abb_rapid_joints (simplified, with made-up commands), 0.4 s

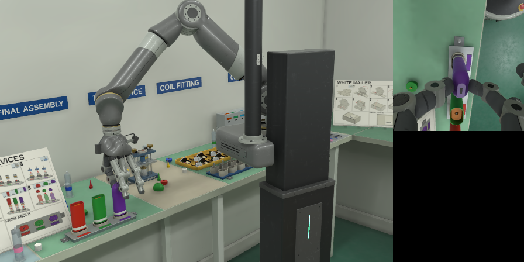R joints -55 39 25 102 -33 51 -119, 192 528 925, -4 0 -100, -96 -26 4, 17, tips 0 -18 173, 30 94 176, 0 23 176, -30 94 177. Torso joints 797. Base. Camera -1099 909 1434, 86 -46 -24, -48 -88 -3
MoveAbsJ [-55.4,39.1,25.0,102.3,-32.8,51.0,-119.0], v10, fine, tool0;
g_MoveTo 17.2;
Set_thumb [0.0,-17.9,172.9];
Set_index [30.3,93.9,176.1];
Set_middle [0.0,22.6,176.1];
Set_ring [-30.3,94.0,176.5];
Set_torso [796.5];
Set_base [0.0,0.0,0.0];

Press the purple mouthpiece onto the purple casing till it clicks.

MoveAbsJ [-55.3,38.7,25.3,102.8,-32.9,51.7,-119.1], v20, fine, tool0;
g_MoveTo 2.4;
Set_thumb [0.0,12.6,157.4];
Set_index [30.3,94.0,176.0];
Set_middle [0.0,-29.0,146.5];
Set_ring [-30.3,95.0,176.5];
Set_torso [794.9];
